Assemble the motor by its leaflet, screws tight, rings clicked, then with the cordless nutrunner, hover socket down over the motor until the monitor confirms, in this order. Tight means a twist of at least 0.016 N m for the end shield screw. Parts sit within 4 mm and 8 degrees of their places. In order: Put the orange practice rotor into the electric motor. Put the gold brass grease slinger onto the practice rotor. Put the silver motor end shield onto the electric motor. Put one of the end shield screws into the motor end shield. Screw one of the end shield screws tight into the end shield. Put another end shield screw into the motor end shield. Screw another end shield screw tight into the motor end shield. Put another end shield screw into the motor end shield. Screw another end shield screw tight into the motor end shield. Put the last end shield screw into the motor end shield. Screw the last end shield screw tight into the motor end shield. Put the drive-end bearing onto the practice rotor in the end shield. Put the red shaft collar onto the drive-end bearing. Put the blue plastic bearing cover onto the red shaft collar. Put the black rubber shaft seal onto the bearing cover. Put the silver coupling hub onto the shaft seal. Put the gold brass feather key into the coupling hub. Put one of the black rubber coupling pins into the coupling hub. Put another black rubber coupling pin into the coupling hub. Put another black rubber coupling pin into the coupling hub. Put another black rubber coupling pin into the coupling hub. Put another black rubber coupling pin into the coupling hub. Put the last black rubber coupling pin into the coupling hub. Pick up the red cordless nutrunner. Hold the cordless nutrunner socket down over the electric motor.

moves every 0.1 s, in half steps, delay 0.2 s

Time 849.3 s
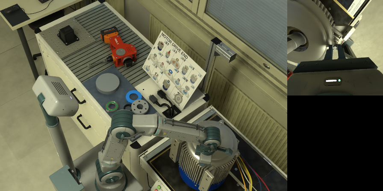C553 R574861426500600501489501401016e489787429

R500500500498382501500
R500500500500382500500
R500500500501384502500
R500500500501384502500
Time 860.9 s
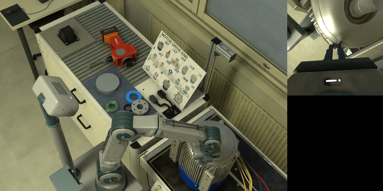C553 R575862426500600500598500520016e489787428

R500500500500476500500
R500500500500560500500
R500500500500606500500
R500500500500616500500
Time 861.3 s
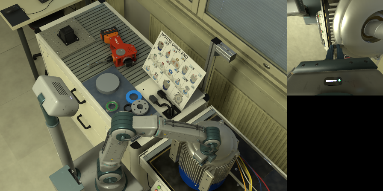C553 R574862426500600500582500558010e489787428

R501500502499618498500
R501500502499618498500
R501500502500618500500
R502500499500616500500
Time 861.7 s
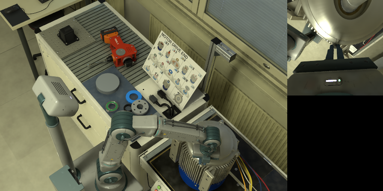C553 R574862426500600500598500479010e489787428

R500500500500616500500
R500500500499616498500
R500500500500618500500
R500500500500618500500
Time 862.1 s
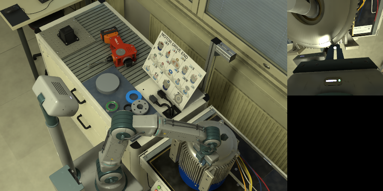C553 R574862426500600500550500413009e489787429

R500500500499616498500
R500500500499616498500
R500500500499616498500
R500500500500618500500
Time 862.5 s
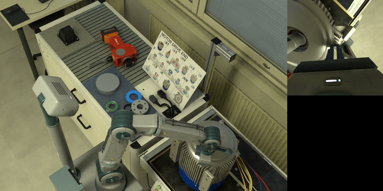C553 R574862426500600500469500405009e489787429

R500500500499618498500
R500500500499616498500
R500500500499616498500
R501500502499616498500
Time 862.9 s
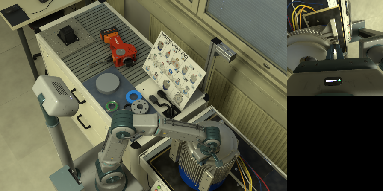C553 R574862426500600500408500460009e489787430

R501500502499618498500
R501500502499616498500
R502500501499616498500
R502500499499610498500
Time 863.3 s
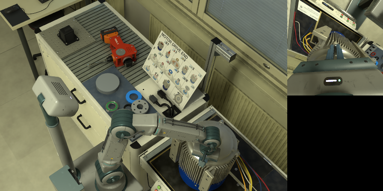C553 R574862426500600500409500541009e489787430

R502500499499570498500
R502500499499528498500
hold
hold
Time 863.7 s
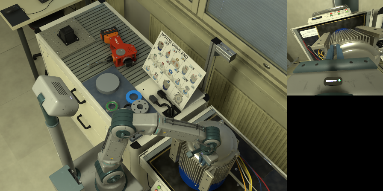C553 R574862426500600500450500586009e489787431

R502500499500452500510
R502500499500406500507
R502500499500384500500
R500500500500384500500
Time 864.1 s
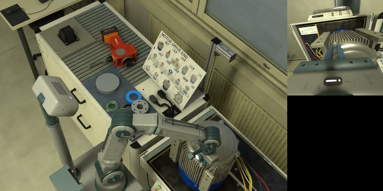C553 R574862426500600500433500574019e489787431

R498500501500384500500
R500500500501384502500
R500500500501384502500
R500500500501384502500
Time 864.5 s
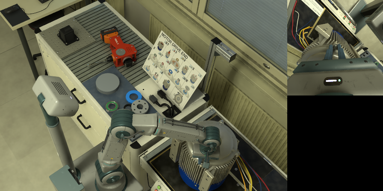C553 R574862426500600500400500500016e488787430

R499500502500382500500
R499500502500382500500
R500500500500384500500
R502500499501384502500
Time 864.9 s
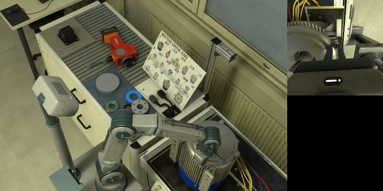C553 R574862426500600500433500426016e488787430

R500500500501384502500
R500502500498384501500
R498502501500382500500
R500500500500382500500
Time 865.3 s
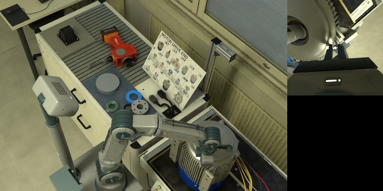C553 R575862426500600501510501400016e489787429

R500500500500384500500
R500500500498384501500
R500500500498384501500
R500498500501384502500
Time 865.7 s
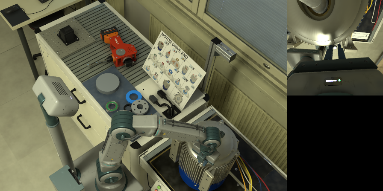C553 R574862426500600500581500441016e489787429

R499500498501384502500
R500500500500382500500
R500500500500382500500
R501500502500398500484
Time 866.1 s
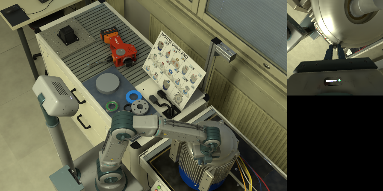C553 R574862426500600500598500520016e489787428

R500502500500476500500
R500500500500562500500
R500500500500608500500
R500500500500618500500
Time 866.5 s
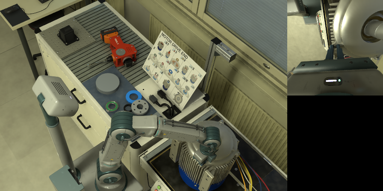C553 R574862426500600500581500558010e489787428

R501500502500618500500
R501500502500616500500
R501500502499616498500
R502500501499616498500
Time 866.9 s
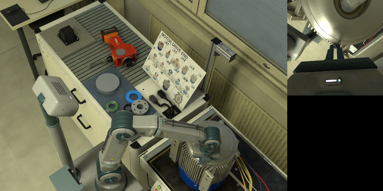C553 R574862426500600500598501479010e489787428

R502500501500616500500
R502500501500616500500
R502500501499618498500
R502500499499618498500
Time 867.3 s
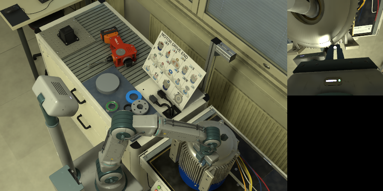C553 R574862426499600500550501413010e489787429

R502500499499616498500
R502500499499616498500
R502500499499618498500
R502500499499618498500
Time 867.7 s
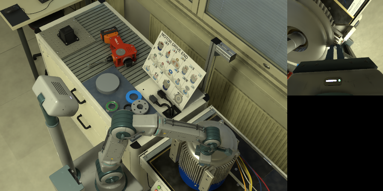C553 R574862426500600500469500405010e489787429

R502500499499616498500
R502500499499616498500
R502500499500616500500
R502500499500618500500
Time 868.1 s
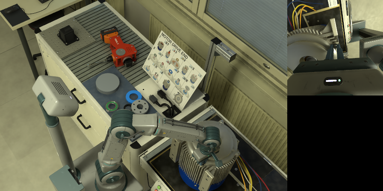C553 R574862426500600500409500459010e488787430

R502500499498618499500
R502500499499616498500
R500500500499616498500
R500500500499610498500
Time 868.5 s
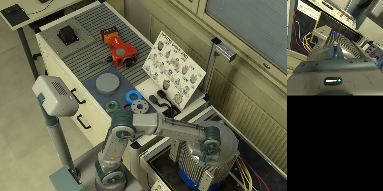C553 R574862426500600500409500541010e489787430

R500500500500570500500
R500500500500528500500
hold
hold
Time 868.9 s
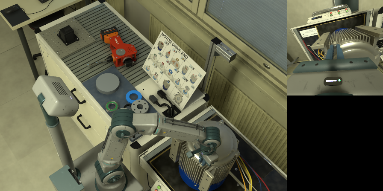C553 R574862426500600500449500586010e489787431

R500500500500452500510
R500500500500406500506
R500500500500386500500
R500500500500384500500
